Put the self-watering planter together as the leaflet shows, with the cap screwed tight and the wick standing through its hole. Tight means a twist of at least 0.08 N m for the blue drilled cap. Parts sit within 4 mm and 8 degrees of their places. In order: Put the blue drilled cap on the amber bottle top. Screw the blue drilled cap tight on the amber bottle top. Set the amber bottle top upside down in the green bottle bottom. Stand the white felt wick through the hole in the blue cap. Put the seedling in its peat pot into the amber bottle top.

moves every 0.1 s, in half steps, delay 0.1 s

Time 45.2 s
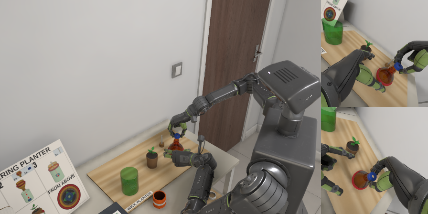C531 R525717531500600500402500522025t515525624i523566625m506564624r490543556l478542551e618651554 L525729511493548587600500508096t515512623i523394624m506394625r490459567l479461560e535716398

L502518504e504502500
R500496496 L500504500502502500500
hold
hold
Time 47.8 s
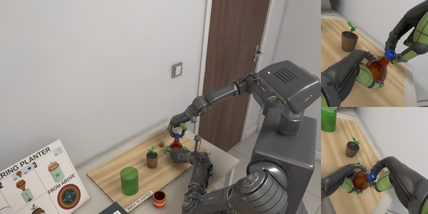C531 R525717530500600500402500522025t515525624i523566625m506564624r490543556l478542551e618651554 L524737529495547588600500506079t516502625i523412626m506405626r491460566l479461560e538711413

Lt500487500i500498500m500504500r499500498l500500498
Lt500483500i500499500m500507500r500500497
Lt499489500i500506500l501500497
Lt499489500i500504500m500507500r500500497
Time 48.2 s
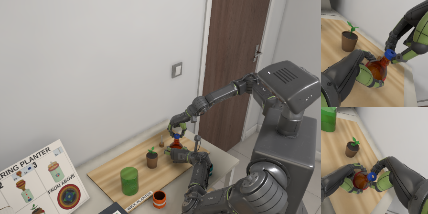C531 R525717530500600500402500522025t515525624i523566625m506564624r490543556l478542551e618651554 L524737529495547588600500506072t517495625i523412626m506405625r490460564l479461558e538711413

Rt500512498i499494499m500494498 Li500504500m500508500r500500497l501499497
R500500498t501515496i499493498m500492497
R500504500t501516496i499492498 Lt498489500i500504500r500500497l500500498
R502508500t501517496i499491498m499491497 Ll500500498
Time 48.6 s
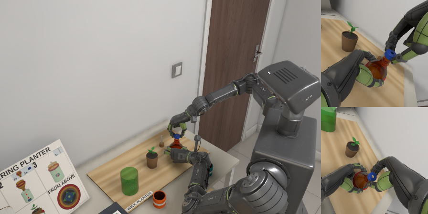C531 R525717530500600500402500522024t515525624i523566625m507563624r490543556l478542551e618652554 L524737529495547588600500506070t517494625i524413626m506406626r490460561l479460555e538711413

R502512500i499492498 Lr500500497l500500498
R502512498
R500510498 Lr499499498l500499498
R500506498
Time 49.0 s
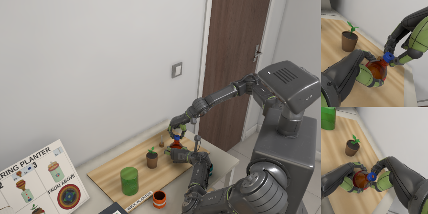C531 R525720531500600500402500522024t515525624i523565625m506563624r490543556l478542551e618653554 L524737529495547588600500506070t517494625i524413626m506406626r491460558l479460553e538711413

R500502498500504500500
R502500498500520500500 Lr500499499l500499499
R502498496500542500500
R500498496502570500500
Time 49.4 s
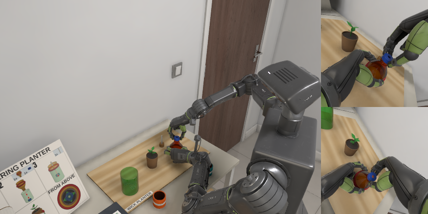C531 R525721531500600500405500532024t515525624i524565625m506563624r490543556l478542551e616654554 L524737529495547588600500506070t517494625i524413626m506406626r490459556l478459551e538711413

R500498496502590500500 Lr500498499
R500498496500598502500e420512479
R500498496500600502500
R500496496502602500500
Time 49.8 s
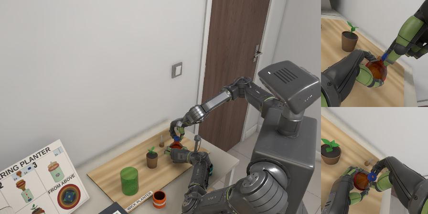C531 R525721530499600499445500583024t514525624i523565625m506563624r490543556l478542551e600657550 L524737529495547588600500506070t517494625i524413626m506406626r490457556l478458551e538711413

R501498494502600498500
R501498494500600498500e417488458
R501498494500600500500e422458457
R501498494500600500500e424446453
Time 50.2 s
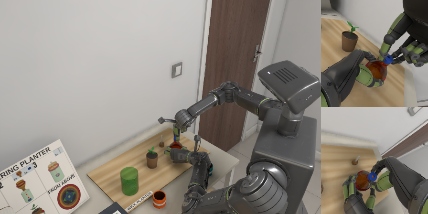C531 R525722530500600500526500597024t514525624i523565625m506563624r490543556l478542551e583655542 L524737529495547588600500506070t517494625i524413626m506406626r490457555l478458551e538711413

R498498496500600500500e434446450 Le500502502
R498496496500600500500e444452451
R498496496500598500500t502513497i499494498m500493497e456478458
R496496498498580502500t501504499i500498499m500498499
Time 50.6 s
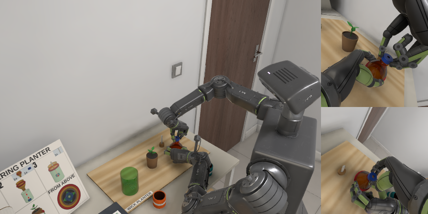C531 R525722530500600501579499561024t514526624i523565625m506563624r490543556l478542551e571646532 L524737529495547588600500506070t517494625i524413626m506406626r490457555l478458551e538711413

R498496498498554502500t500499500i500501500m500501500
R500496498498510500500t500496500i500503500m500503500
R500496496500468500500t500495500i500505500m500504500
R500496496500434500500t501491500i500510500m500512500r500498504l501498502
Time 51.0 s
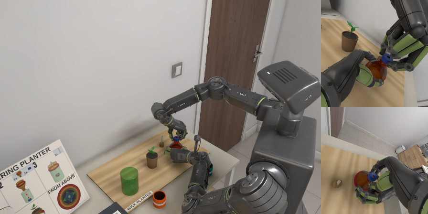C531 R525722530501600500592499540029t514523624i524568625m506566625r490543556l478542551e570647532 L524737529495547588600500506070t518494625i524413626m506406626r490457555l478458551e538711413

R502498498500410500500t501494500m501512500l500499503
R502498500500402500500i500505500m501507500r500498507l500498506
R502496500500402500500r500500504e534466525
R502496498500402500500r500500504l500500503
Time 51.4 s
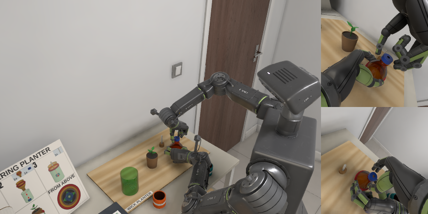C531 R525722530500600500548500588046t515517624i524577625m506578625r490541562l478540556e576640536 L524737529495547588600500506070t517494625i524413626m506406626r490457555l478458551e538711414

R500498498500402500500l501500502
R500500498500402500500r500500502
R500498498500402500500r500500502e572500543
R502498500500400500500l500500501e586512546
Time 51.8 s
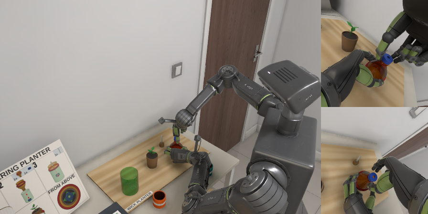C531 R525722530500600500467500594046t515516624i524577625m507577625r490541565l479539559e589637544 L524737529495547588600500506070t517494625i524413626m506406626r490457555l478458551e538711414

R502498500500400500500r500499501e594524545
R502496500502400500500 Lt497490499m501507499
R500498500502404500500t500506500i500494500m500495500e584522528
R498498500500422500500t500512500i500488500m500489500e563524518
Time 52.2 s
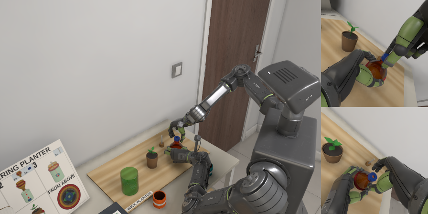C531 R525721530500600500416500554046t515516624i524577625m507577625r490540566l479539559e608641552 L524737529495547588600500506070t517494625i524413626m507406625r490457555l478458551e538711413

R500498502500444500500t500512500i500488500m500489500e545520512
R498496500500470502500t500511500i500488500m500489500
R500498500500494502500t500501499i500501500m500501500
R500498498500520500500t501507498i499499499m500501499r500500498l500500499
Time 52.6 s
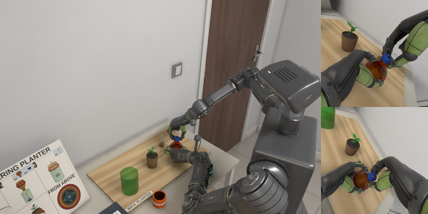C531 R525721530499600500402499522026t515524625i524565626m507565625r490540566l479539559e614643553 L524737529495547588600500506070t517494624i524413626m507406625r490457555l478458551e538711413

R502498498500544500500t501515496i498496498m499499498r500500497l500500497
R500498498500570500500t501516496i499493498m499495498l501500497
R500498496500590500500t502517495i499490497m500493498r500500497
R498498496500600500500r500500497l501501498e418506476
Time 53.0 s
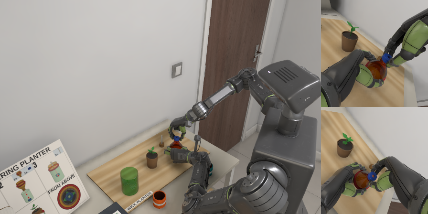C531 R525722530500600500418500557024t514527624i524567625m506566624r491540563l479539557e606646552 L524737529495547588600500506070t517494624i524413626m507406625r490457555l478458551e538711413

R498496496500602502500l500500498
R500496496502602500500r500500497l500500498
R500496496502602500500t504517496l500500498e417504460
R500496496500600500500r500501497l500501498
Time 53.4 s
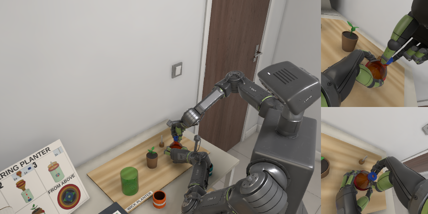C531 R525722530500600499479500598024t514527624i524566625m507565624r491540560l479540554e588647545 L524737529495547588600500506070t517494624i524413626m507406625r490457555l478458551e538711413

R498496496500600500500e434512458
R501498494500600498500e434492452 L502500498
R500496496500600498500r499501499l500501498e436482450
R498496498500600500500e448486455
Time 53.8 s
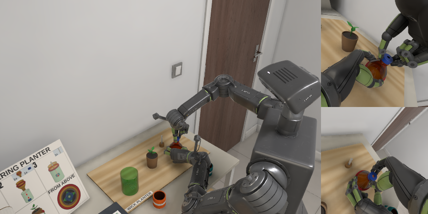C531 R525722530500600500551500586024t514527624i524566625m507565624r491541558l479541552e575647536 L524738529495547588600500506070t517494624i524413625m507406625r490457555l478458551e538711413

R498496498500600500500t503513497i499493499m499496499l500500499
R498496498500582500500t501504499i499497499m500498499r501500500l500500501
R500496498500554500500t500498500i500501500m500501500r501499501
R502496498500510500500t500496500i500503500m501503500l500500501
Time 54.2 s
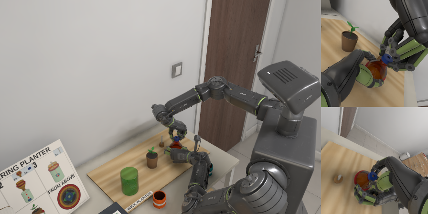C531 R525722530500600500594500534026t514526624i524567625m506566624r491541557l478541552e570649531 L524737529495547588600500506070t517494624i524413625m507406625r490457555l478458551e538711414

R502496496500468500500t500495500i500504500m500505500e500484500
R502496498502432500500t501491500i500509500m500510500r500499502l500500502
R500498498502410500500t501493500i500507500m500509500r499501505l501497503
R502498498500402500500m500505501r499501505l501498504
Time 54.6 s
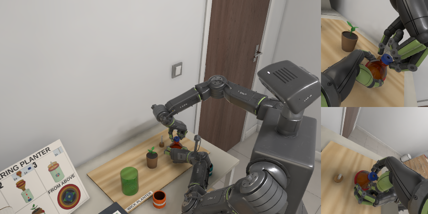C531 R525722530500600500577500564040t514519624i524574625m506574625r491540559l478541553e572644533 L524737529495547588600500506070t517494624i524413625m507406625r490457555l478458551e538711414

R502496498500400500500r500500504l500499502
R502496498500402500500r500499503l500500502 Lt499490500m499508500
R502498498500402498500r500500502l500500502
R500498500502402498500r500500502
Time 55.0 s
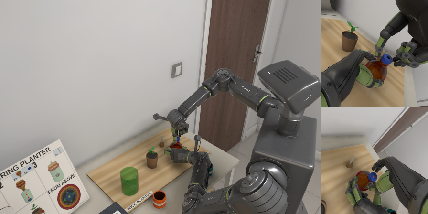C531 R525722530500600500512500599045t515516624i524577625m507577625r490540564l478539557e582638540 L524737529495547588600500506070t517494624i524413625m507406625r490457555l478458551e538711414

R500498500500402500500l500500502e572498543
R502498500500400500500i499500500
R502498500500400500500e594522545
R500498498500400500500
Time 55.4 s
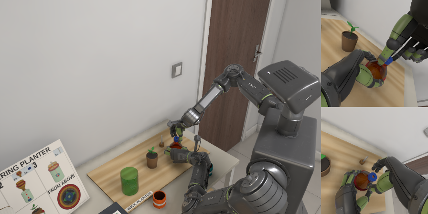C531 R525722530500600500441500581045t515516624i524577625m507577625r490540566l478539559e599639549 L524737529495547588600500506070t517494624i524413625m506406625r490457555l478458551e538711414

R500500500500404500500t500506500i500494500m500494500e584526528
R500496502500424502500t500512500i500488500m500488500
R500496502500444502500t500512500i500488500m500487500e541520510
R498496500500470500500t500510500i500488500m500488500
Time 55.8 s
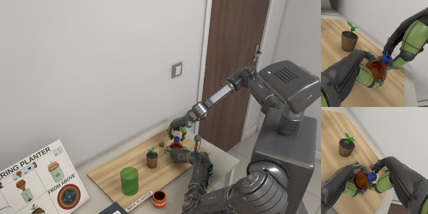C531 R525722530500600500405500530030t515524624i524569626m507569626r490540566l478539559e613642553 L524737529495547588600500506070t517494624i524413625m506406625r490457555l478458551e538711413

Rt500498500i500499500m500494500
Rt501506498i499497498m500498498
Rt501514496i499495497m499497497r500500497l501501498
Rt501517496i499493498m499496497
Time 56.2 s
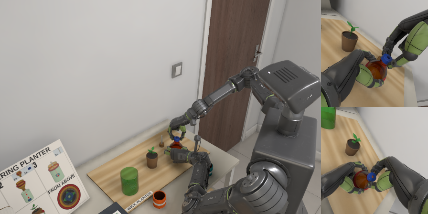C531 R525722531500600500402500522026t515524624i523566625m507564626r490540566l478539559e614643553 L524737529495547588600500506070t517494624i524413626m506406625r490457555l478458551e538711413

Rt501512497i499494499l501501497
R500498498500502500500r500500497
R500498498500520500500t501512497i499493498l500500498
R502498498500544500500r500500497l500500498
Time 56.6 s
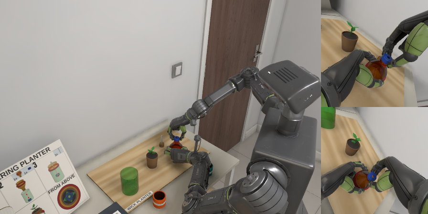C531 R525722531500600500403500525024t515525624i523566625m506564625r491540562l479540556e613643553 L524737529495547588600500506070t518494624i524413626m506406625r490457555l478458551e538711413

R502498496500570500500
R500498496500590500500r499500497l500501498
R501498494502598500500t501513497l500501498
R501496494502600500500t502515496i499492498m500495498r500501498l500501498 Lt497489500m500507500
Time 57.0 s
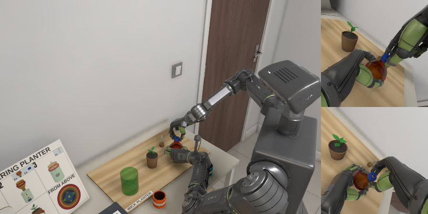C531 R525722530500600500438500578024t514526624i524566625m506564625r490540558l478541553e601646551 L524737529495547588600500506070t518494624i524413626m506406625r490457555l478458551e538711413

R500496496500600500500t502517496m500494498r500501498l500501498e415510464
R500496496500600500500i499491498
R501496494500600500500r500501499
R501498494500600500500t503516496r500502499e433512460
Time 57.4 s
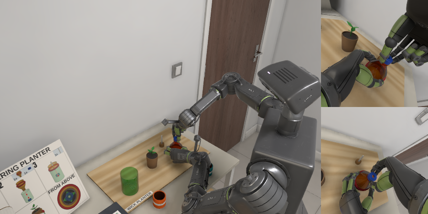C531 R525722530500600500508500600024t513526624i524566625m506564625r490541556l478542551e585650543 L524737529495547588600500506070t517494624i524413626m506406625r490457555l478458551e538711413

R501498494500600500500e434482452 Le502498502
R498498496500600500500e438470450
R498496496500600500500e450480455
R498496498498596500500t503512497i499493498m500494498
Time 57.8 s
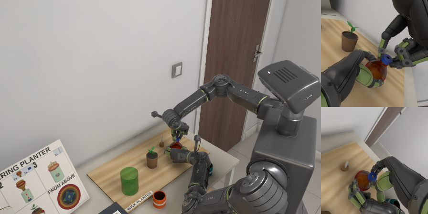C531 R525722530500600501567499574024t513526624i524566626m506564625r490543556l478542551e572646534 L524737529495547588600500506070t517494624i524413626m506406625r490457555l478458551e538711414

R498496498498578500500t501504499i500498499m500498499
R498498498500554500500t500499500i500501500m500501500e486504483
R500496498500510502500t500497500i500503500m500503500e489482489
R500496498500468502500t500495500i500505500m500505500
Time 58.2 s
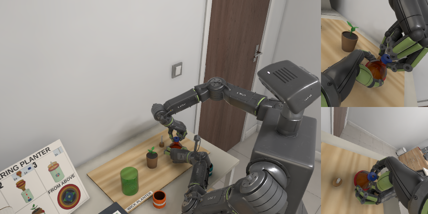C531 R525722530501600500594499533027t513525624i524567626m506566626r490543556l478542551e569646530 L523737529495547588600500506070t517494624i524413626m506406625r490457555l478458551e538711414

R502498498500432500500t501490500i499511499m500512499r500498504l501498502
R502498498500410500500t501493500i499508500m500510500r500499504l500499502
R502498498500402500500m500506500r500498507l501498506
R502496498502400500500l500499504
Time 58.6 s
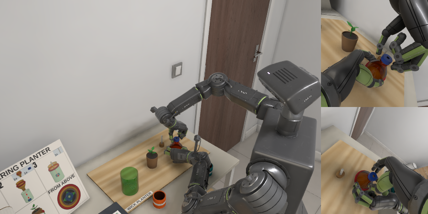C531 R525722530500600500564500577045t514517624i523577625m506577625r490541559l478541553e574641534 L524737529495547588600500506070t517494624i524413626m506406625r490457555l478458551e538711414

R502496500502400500500t501500500r500500504
R502498500500402500500r500500502l500500502
R502498498500402498500r500500502e562492542
R500498498500402498500l500500502e578518551
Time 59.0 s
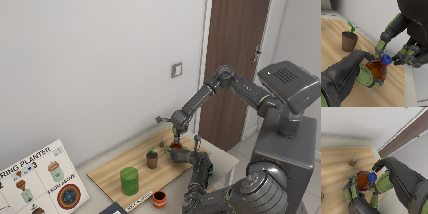C531 R525722530500600500494500600046t515516624i523577626m506577625r490540564l478540557e585636542 L524737529495547588600500506070t517494624i524413626m506406625r490457555l478458551e538711414

R500498500500402500500r500500501
R502498500500400500500e594522545
R500498500500402500500l501500501e593524537
R500498500500404500500t500506500i500494500m500494500e586524528
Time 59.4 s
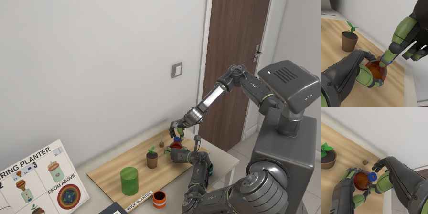C531 R525722530501600500427501569046t515516624i523577626m506577625r490540565l478540559e604641551 L524737529495547588600500506070t517494624i524413626m506406625r490457555l478458551e538711413

R500498500500422502500t500512500i500488500m500488500
R500496502500444502500i500488500m500488500e539508510
R498498500500470500500t500510500i500488500m500488500
R498498500500494500500t500497500i500499500m500495500
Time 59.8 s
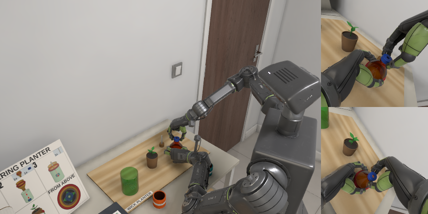C531 R525722531500600500403500522026t515525625i524566626m506565626r490540566l479539559e613642553 L524737529495547588600500506070t517494624i524413626m506406625r490457555l478458551e538711413

R500498498500520500500t500503499i500497499m500499499e500516502
R502500498500544500500t501511497i499495498m500498498r500500499l500500498
R504500496500570500500t501518495i499492497m500495497r500500497
R502498496500590500500t502518495i499491497m500493497l500500497
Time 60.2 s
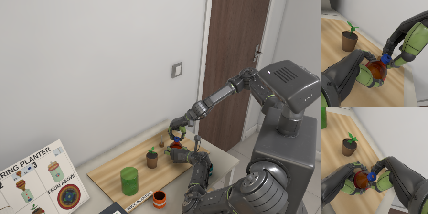C531 R525722531500600500414500550024t515525624i524566626m506564625r490540564l479540558e610646553 L524737529495547588600500506070t517494624i524413626m506406625r490457555l478458551e538711413

R500498496500598502500i499490497r500500497e420504477
R498496496502600502500r500500497l501500498
R500496496502600500500t503517496l501501498
R500496496500600500500r499500497l500501498e417508458 Le502502502
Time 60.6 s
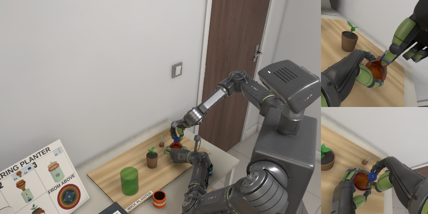C531 R525722530499600500462500592024t514526624i525565625m506564625r491540561l479540556e592648547 L524737529495547588600500506070t517494624i524413626m506406625r490457555l478458551e538711413

R500496496500600500500
R501496494500602498500i498491498r500501497l500500498e432506456
R499496494500600498500e434490452
R498496496500600500500t504517496r500501498l500501498e444484455
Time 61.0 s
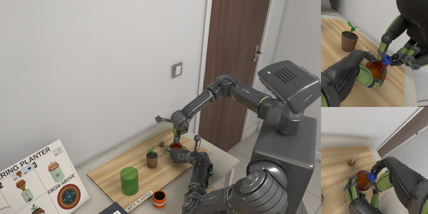C531 R525723530500600500535500594024t514526624i525565626m506564625r490541558l479541553e578648538 L524737529495547588600500506070t517494624i524413626m506406625r490457555l478458551e538711413

R498496496500600500500e454486458
R498496496500596500500
R498496498500580500500t506516496i498490497m499491497r500501499l500501499e476510476
R500496498500558502500e484496482
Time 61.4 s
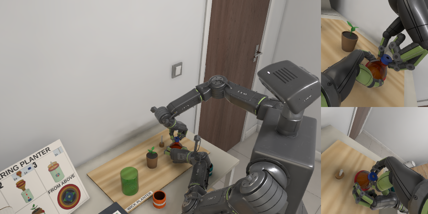C531 R525723530501600500588499547023t512527624i525565626m507565625r490541557l478542552e570648531 L524737529495547588600500506070t517494624i524413626m506406625r490457555l478458551e538711413

R500496496500530502500t510516496r500501499l500500499
R500496496
hold
Rt512516496r499501500
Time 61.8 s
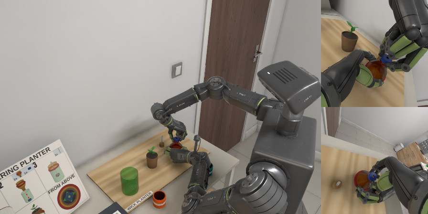C531 R525723530500600500596500529022t511527624i525565626m506564625r490542556l478542551e569647530 L524737529495547588600500506070t517494624i524413626m506406625r490457555l478458551e538711413

R500496498500504500500
R500496498500514500500
R500498498500526500500
R500498498500542500500t513516496i497489497
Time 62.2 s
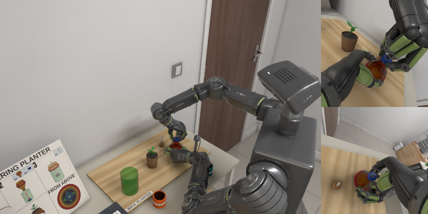C531 R525723530500600500597500523022t511527624i525565626m506564625r489543556l478542551e569648530 L524737529495547588600500505070t517493624i524412626m506405625r490457555l478458551e538711413

R500498498500552500500
R500498500500546500500
R502498500502534500500i497486496m500497499
R502500500502520500500
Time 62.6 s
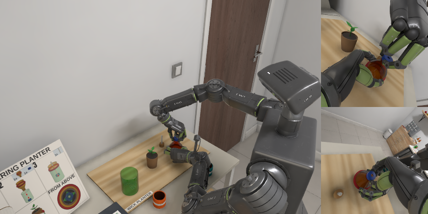C531 R525722530501600500599499490019t512529624i525567626m505559623r489543556l478542551e568651530 L524737529495547588600500505069t517493625i524412626m507405625r490457555l478458551e538711414

hold
Rt510512496m500498499
hold
R502500502500504500500
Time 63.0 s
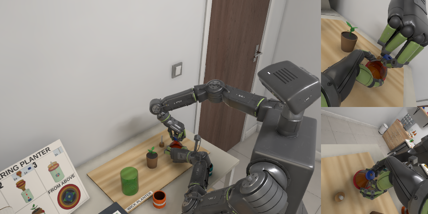C531 R524722529501600500599499486017t514530623i524567626m505557622r489543556l478542551e568651530 L524737529495547588600500505070t518493625i524412626m507405625r490457555l478458551e538711414

R502500502500514500500
R502500502500526500500
R502500502502540500500
R504500502502550500500
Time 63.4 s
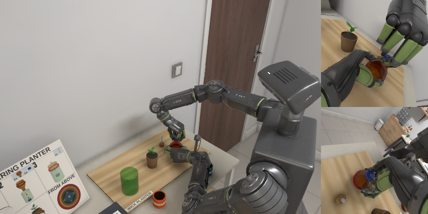C531 R524722529501600500595499469016t514531623i524567626m505556622r489543556l478542551e569652530 L524737529495547588600500505070t518493625i524412626m507405625r490457555l478458551e538711414

R504502502500546500500
R504502504500536500500
R504502502500520500500
hold
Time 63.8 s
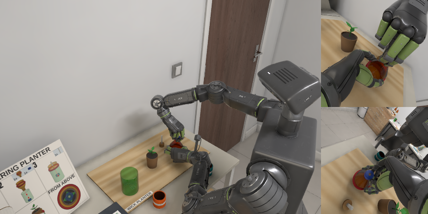C531 R524722529500600499584499446013t516532622i523564626m505556622r489543556l478542551e571654532 L524737529495546588600501505070t517494625i524413626m507406625r490457555l478458551e538711414

R506502503502502500500t508511498i498486496m500498500
hold
Rt506510498
R506502505500502498500t500513496i499489497m500498500
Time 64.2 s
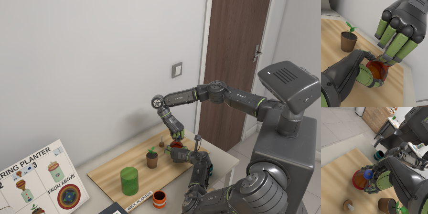C531 R524722529500600500584500445009t516534623i523562626m505554622r489543556l478542551e571653532 L524737529495546588600501506070t517494625i525413626m507406625r490457555l478458551e538711414

R504502504500512498500m500498500
R504504504502526500500
R504502504502542500500t503511497i499489497m500498500
R506502503500550500500
